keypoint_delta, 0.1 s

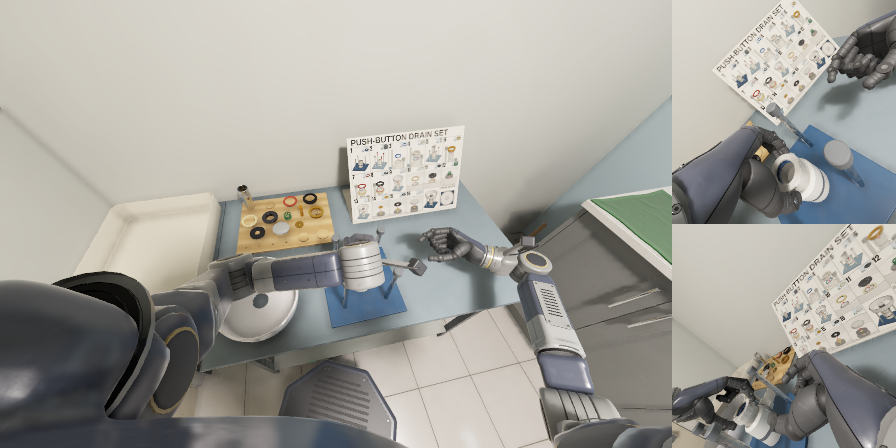R 246 514 323, -97 14 -21, -21 0 98, 28, tips 15 17 124, 15 76 125, 7 44 74, -10 40 66, -22 39 59. L 73 533 285, 1 100 0, -13 1 -99, 52, tips 15 -13 125, 24 -80 125, 6 -80 125, -10 -40 66, -21 -39 59. Base. Head 13 52. Camera 664, 0 79 62, 100 0 0

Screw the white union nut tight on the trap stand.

R499500500499499504501499495t500500501i500500500m500500500r500500500l500500500 L500500500501500518496501481t502472494i499513498m500512497r500499498l501500497 B500500500
